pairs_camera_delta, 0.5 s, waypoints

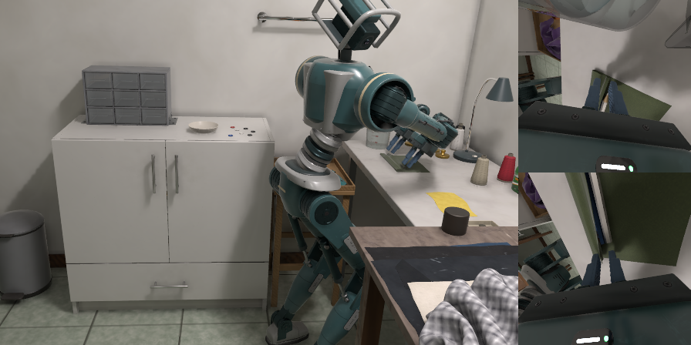R 610 -38 1949, -56 79 25, 82 51 25, 16. L 595 -104 2130, -56 79 26, 83 50 25, 16. Base. Camera 1416, 4 -94 -35

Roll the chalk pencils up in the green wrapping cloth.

R: position x=+25 y=+3 z=+3 rotation rx=+0.0 ry=+1.1 rz=-3.2 | L: position x=+27 y=+3 z=+3 rotation rx=+0.4 ry=+1.3 rz=-3.6 | base forward=+0 left=+0 turn_left=+0.0
